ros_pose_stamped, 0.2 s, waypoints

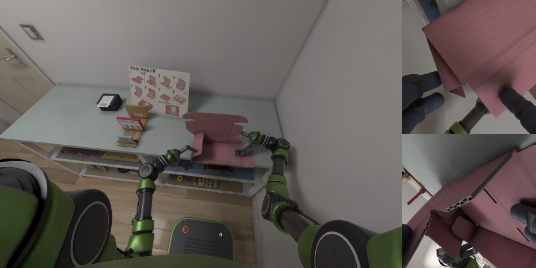R 577 -132 857, -5 88 -47, -57 -41 -71, 106, tips 0 -66 145, 12 49 148, -12 63 147. L 449 89 875, 33 -82 -46, 74 -8 67, 56, tips 0 40 145, 12 -34 147, -12 -32 147. Base. Head 7 54. Camera 102 8 1586, 58 7 -81, 12 -99 0
right_pose: {position: {x: 0.5771, y: -0.1320, z: 0.8566}, orientation: {x: -0.822, y: 0.247, z: 0.175, w: 0.483}}
right_gripper: {position: 0.1056}
right_thumb: {thumb_x: 0.0000, thumb_y: -0.0664, thumb_z: 0.1451}
right_index: {index_x: 0.0115, index_y: 0.0490, index_z: 0.1480}
right_middle: {middle_x: -0.0115, middle_y: 0.0635, middle_z: 0.1468}
left_pose: {position: {x: 0.4487, y: 0.0888, z: 0.8746}, orientation: {x: 0.728, y: 0.448, z: -0.086, w: 0.511}}
left_gripper: {position: 0.0556}
left_thumb: {thumb_x: 0.0000, thumb_y: 0.0398, thumb_z: 0.1454}
left_index: {index_x: 0.0115, index_y: -0.0339, index_z: 0.1467}
left_middle: {middle_x: -0.0115, middle_y: -0.0319, middle_z: 0.1466}
base: {forward: 0.0000, left: 0.0000, turn_left: 0.000}
head: {pan: 0.121, tilt: 0.948}

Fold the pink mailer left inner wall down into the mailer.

right_pose: {position: {x: 0.5769, y: -0.1292, z: 0.8497}, orientation: {x: -0.821, y: 0.241, z: 0.173, w: 0.487}}
right_gripper: {position: 0.1111}
right_thumb: {thumb_x: 0.0000, thumb_y: -0.0652, thumb_z: 0.1455}
right_index: {index_x: 0.0115, index_y: 0.0626, index_z: 0.1467}
right_middle: {middle_x: -0.0115, middle_y: 0.0636, middle_z: 0.1468}
left_pose: {position: {x: 0.4556, y: 0.0825, z: 0.8686}, orientation: {x: 0.749, y: 0.450, z: -0.091, w: 0.478}}
left_gripper: {position: 0.0471}
left_thumb: {thumb_x: 0.0000, thumb_y: 0.0348, thumb_z: 0.1444}
left_index: {index_x: 0.0115, index_y: -0.0299, index_z: 0.1457}
left_middle: {middle_x: -0.0115, middle_y: -0.0289, middle_z: 0.1456}
base: {forward: 0.0001, left: 0.0001, turn_left: 0.000}
head: {pan: 0.118, tilt: 0.948}
